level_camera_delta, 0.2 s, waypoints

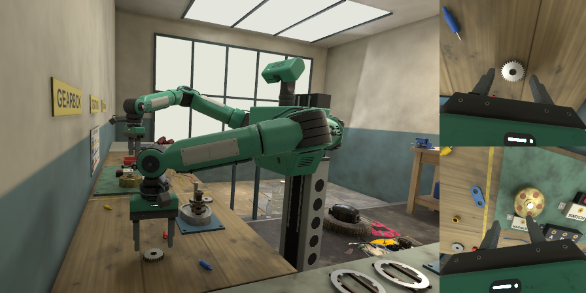R -374 189 1100, 0 100 0, -70 0 72, 50. L -147 323 582, 0 100 1, -96 1 -29, 68. Base. Camera 360, 1 12 99, 100 -5 0

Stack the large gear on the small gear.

R500500501500499500500 L500521500500501500500 B500500500
